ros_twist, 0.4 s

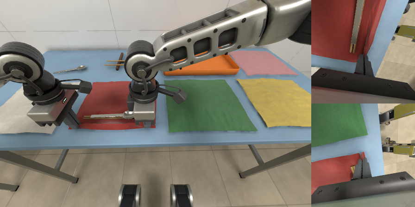R 323 26 17, -4 0 -100, -100 -2 4, 2. L 319 255 16, -4 0 -100, -100 -3 4, 2. Base. Head 0 49. Camera 118 0 344, 66 0 -75, 0 -100 0

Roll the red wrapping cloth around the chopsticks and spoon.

right_twist: {linear: {x: 0.022, y: 0.000, z: 0.031}, angular: {x: 0.00, y: 0.34, z: 0.00}}
right_gripper: {position: 0.003}
left_twist: {linear: {x: 0.015, y: 0.000, z: 0.034}, angular: {x: 0.00, y: 0.36, z: 0.00}}
left_gripper: {position: 0.003}
cmd_vel: {linear: {x: 0.000, y: 0.000}, angular: {z: 0.000}}
head: {pan: 0.00, tilt: 0.00}
